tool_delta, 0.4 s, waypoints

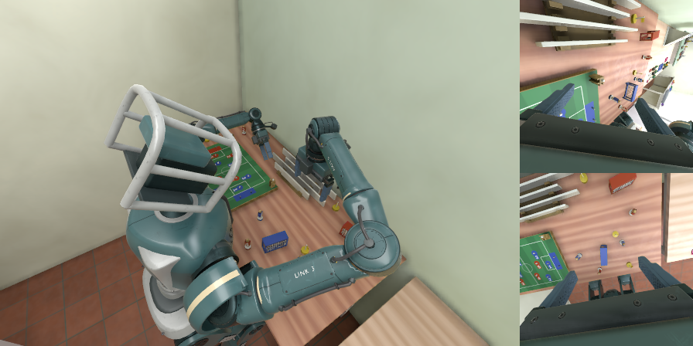R 164 559 495, 0 100 0, 53 0 -85, 110. L 48 771 860, 33 68 -66, 15 -73 -67, 110. Base. Camera 925, 1 72 70, 100 -1 0

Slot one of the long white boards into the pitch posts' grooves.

R500500500500500500500 L573503533530484566500 B500500500
